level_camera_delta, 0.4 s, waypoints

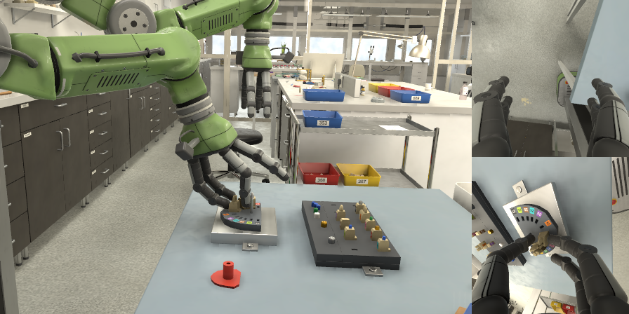R -3 250 740, 37 93 7, -88 32 36, 20, tips 18 -32 149, 18 4 143, -18 8 146, -18 -99 132. L 49 141 1096, 0 100 0, 9 0 -100, 126, tips 18 74 147, 18 -74 147, -18 -74 147, -18 74 147. Base. Camera 298, 1 24 97, 100 -2 0

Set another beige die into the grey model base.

R506473499500498501501t500500501i500500500m500500500 L500500500 B500500500
